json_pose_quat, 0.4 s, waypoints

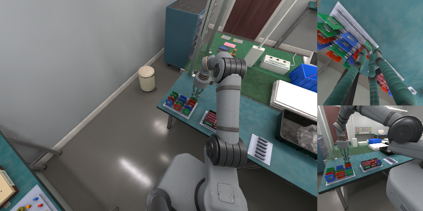R 603 278 866, 0 0 -100, 100 0 0, 22. Base. Camera -2 208 1585, 45 30 -84, 56 -83 0
{"arm": {"position": [0.603, 0.278, 0.866], "rotation": [0.001, 0.708, 0.706, -0.002], "gripper": 0.022}, "base": [0.000, 0.000, 0.000]}

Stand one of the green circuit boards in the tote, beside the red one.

{"arm": {"position": [0.604, 0.276, 0.846], "rotation": [0.001, 0.708, 0.706, 0.002]}}
